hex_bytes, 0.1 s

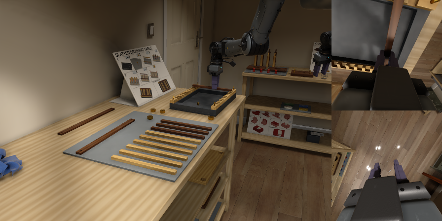R 857 325 1601, 9 94 34, 96 -18 22, 40. L 274 397 1565, 0 100 0, 47 0 88, 16. Base. Camera 469, 0 32 95, 100 0 0

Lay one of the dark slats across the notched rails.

80080080080080080092D80280A812800800800E16800800800
